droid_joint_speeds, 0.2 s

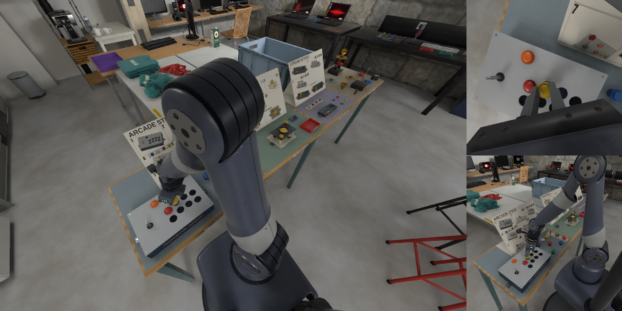R joints -23 23 117 17 26 141, 385 172 102, 19 22 -96, 75 -67 0, 23. Torso joints 510. Camera 7 115 711, 55 -33 -77, -51 -86 0

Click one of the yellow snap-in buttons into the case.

[0.00, 0.01, 0.00, 0.01, -0.02, -0.01, 0.86, 0.000]
